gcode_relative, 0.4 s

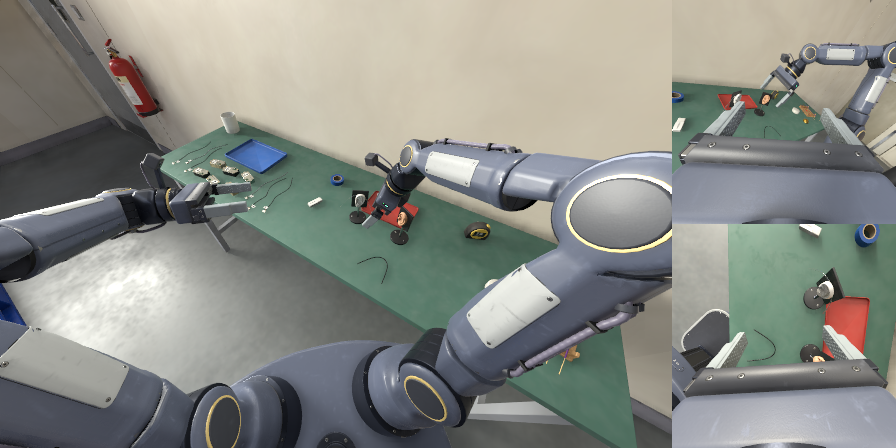R 467 -215 203, 30 22 -93, 79 -61 11, 110. L 440 111 338, 5 -100 -7, -93 -7 35, 110. Camera 48 -15 674, 63 -13 -77, -20 -98 0

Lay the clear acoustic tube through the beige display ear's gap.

T1 G91 G1 X10.0 Y-4.9 Z-8.6 A0.0 B0.0 C0.0 S70.0
